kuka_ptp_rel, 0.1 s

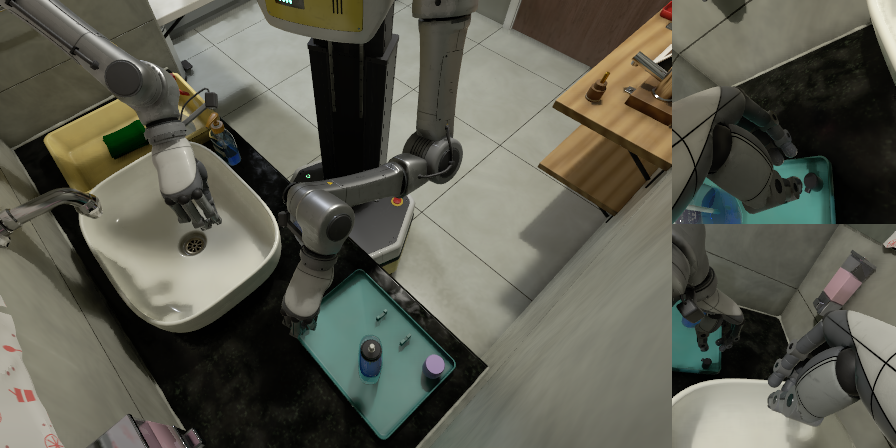R joints 99 51 -106 117 -144 36 -88, 565 -31 247, 9 19 -98, 83 53 18, 3, tips 17 41 134, 26 60 135, 7 60 135, -11 44 72. L joints 19 14 -26 103 2 -81 32, 631 163 84, 0 0 -100, -100 4 0, 21, tips 16 -32 134, 25 -69 135, 6 -69 135, -11 -43 71. Torso joints 769. Base. Camera 844 350 856, -47 -22 -85, -36 93 -4

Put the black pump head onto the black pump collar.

L: PTP_REL {A1 -0.26, A2 -0.02, A3 -0.09, A4 -0.34, A5 -0.14, A6 0.57, A7 0.02}
L: GRIP(23.1)
